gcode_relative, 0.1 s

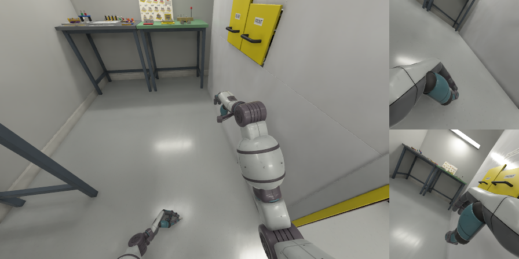R 859 -207 642, 51 7 -86, 86 2 51, 67, tips 22 14 153, 30 101 155, 6 102 155. L 519 85 31, 0 -90 -44, -99 -5 9, 0, tips 22 -48 152, 25 -67 154, 9 -55 82. Base. Head -7 45. Camera 313 -10 1057, 70 -9 -71, -12 -99 0

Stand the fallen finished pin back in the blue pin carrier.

T1 G91 G1 X0.0 Y0.0 Z0.0 A0.0 B0.0 C0.0 S67.3
T2 G91 G1 X-0.1 Y0.0 Z2.9
T2 M100 (middle) 0.0 0.0 4.5
